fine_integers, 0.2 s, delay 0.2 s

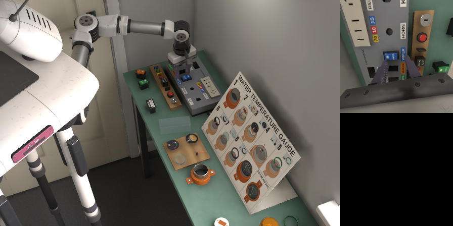R 779 -55 84, 0 -1 -100, -95 31 0, 43. Base. Camera -346 -982 1514, 49 44 -76, 64 -77 -3
77885,-5522,8430,18399,-25406,115,4258,0,0,0

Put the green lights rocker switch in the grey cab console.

73937,-853,8965,24485,-19635,33,3158,-7,9,3
